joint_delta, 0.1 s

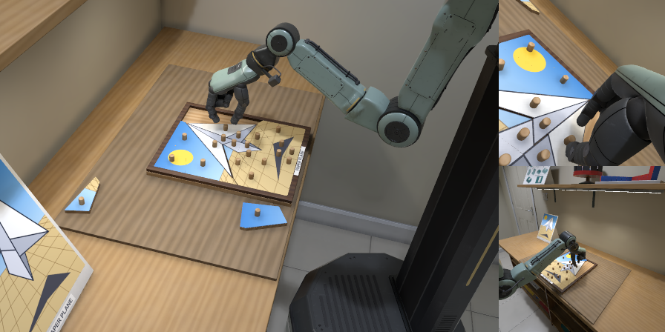R joints 29 3 114 13 -82 -19, 537 -178 70, 0 0 -100, 99 -13 0, 14, tips 19 33 148, 21 80 150, 8 53 84, -13 49 77. Torso joints 668. Base. Camera 625 994 895, -11 -76 -64, -99 7 8

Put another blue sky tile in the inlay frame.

R456525493474489542501t500500500i500500500m500500503r500500502 B500500500
